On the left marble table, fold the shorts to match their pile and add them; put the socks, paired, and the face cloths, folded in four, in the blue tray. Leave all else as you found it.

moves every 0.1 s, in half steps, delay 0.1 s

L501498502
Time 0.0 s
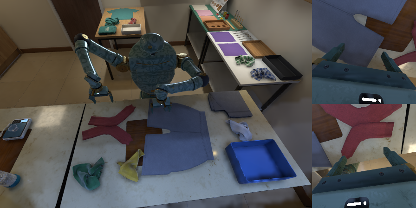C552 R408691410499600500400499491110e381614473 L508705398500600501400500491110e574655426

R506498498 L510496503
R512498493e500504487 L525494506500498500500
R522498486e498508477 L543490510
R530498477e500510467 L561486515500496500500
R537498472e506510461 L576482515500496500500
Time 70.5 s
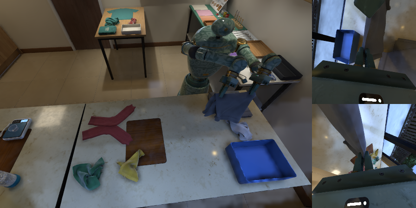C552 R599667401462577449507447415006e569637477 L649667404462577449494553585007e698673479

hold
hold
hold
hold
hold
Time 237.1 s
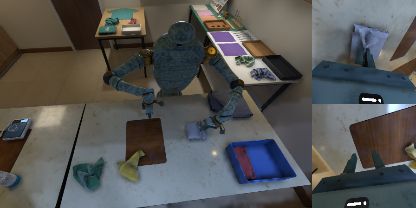C552 R487709395500600500509500400044e425654430 L583737378448586496415448494008e650682441

hold
hold
L504498502501500494508
L508496501501500492521
L511496502500500487500
L515496504501500484509
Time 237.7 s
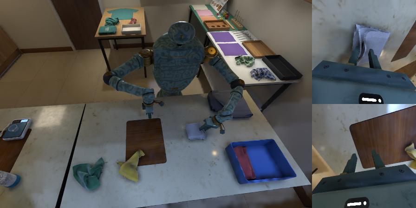C552 R487709395500600500509500400044e425654430 L585737378452588496412452494029e650681441

L515496504501500482500
L517496502503500480509
L514496502503500480500
L514496502501500482500
L511496502499500486500
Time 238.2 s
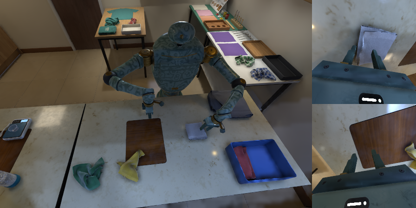C552 R487709395500600500509500400044e425654430 L589736379468595498406468493047e649677438

L507496502500500490500
L501498502501500494500
L500498500
hold
hold
L488492501501500494500
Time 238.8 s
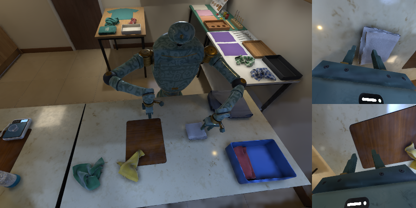C552 R487709395500600500509500400044e425654430 L590736379474597498404474493047e648675437

L474484499500498490500
L460476497501498484500
L452476496503498480503
L448484497502498476500
L446494495502498473500
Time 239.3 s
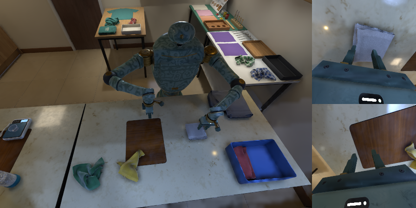C552 R487709395500600500509500400044e425654430 L583732378485599499402485492047e641672431

L448498497502498473500
L448500497502500473500
L449504495501500474500
L450508497502500476500
L460514500502500479500
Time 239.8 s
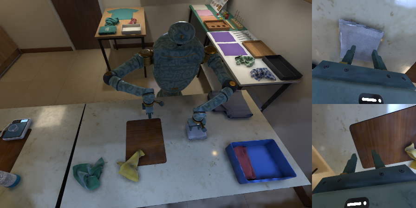C552 R487709395500600500509500400044e425654430 L569732377509600501401509491050e620667420

L472516499501500484500
L486512501
hold
hold
L500498500500500500500
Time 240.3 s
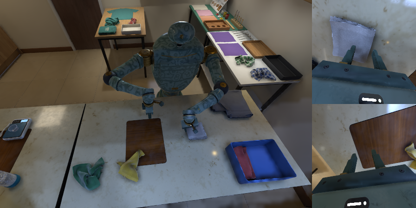C552 R487709395500600500509500400044e425654430 L562735377521598502403521491050e608667418

hold
hold
L501520502
L501538502
L500536500
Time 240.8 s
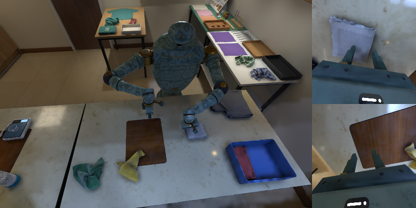C552 R487709395500600500509500400044e425654430 L562736377521598502403521491050e607668418

L500522500500500500495
L501510502
L504502502500500500492
hold
L504500502500500500493
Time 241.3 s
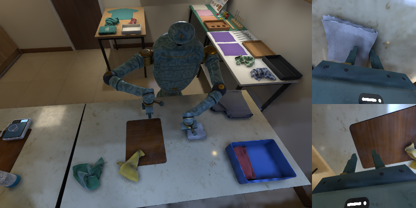C552 R487709395500600500509500400044e425654430 L562742377521598502403521491038e606671419

L506500501
L506500501498500501493
hold
L504498502500500500494
hold
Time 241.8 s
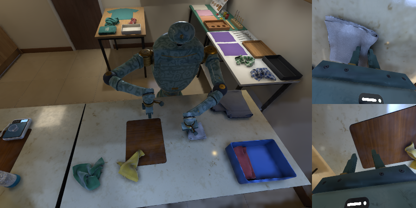C552 R487709395500600500509500400044e425654430 L563742377520598502403520491019e608671419

L506500501500500500492
L506500501
L506500501500500500495
hold
L504500502500500500495
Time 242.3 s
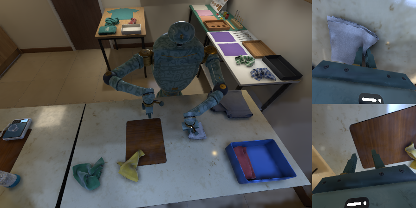C552 R487709395500600500509500400044e425654430 L564742377520598502403521491011e609671419

L506500501500500500495
L506500501500502500495
L503500500500502500495
L501500502
hold
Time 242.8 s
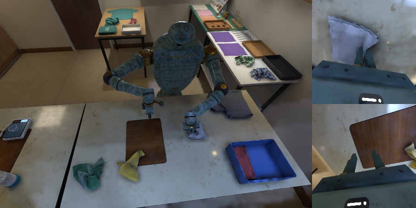C552 R487709395500600500509500400044e425654430 L565742377520598502402520492009e610671419

hold
L501490502
L501478502
L504466502
L507456502
L511454502500504500500
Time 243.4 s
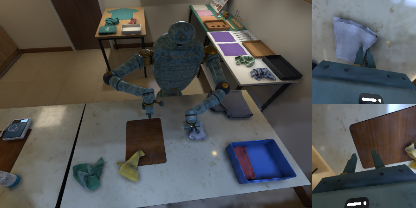C552 R487709395500600500509500400044e425654430 L566735377520598501402520492009e612667419

L514456502501508502500
L520456503500510503500
L525460504500510503500
L524468505500510503500
L518476504501508502500
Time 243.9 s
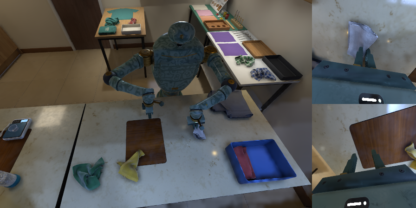C552 R487709395500600500509500400044e425654430 L572725378518598499402518499009e620661420

L511488502
hold
hold
L498498501
L498496501500502500500
L504484502501506502500
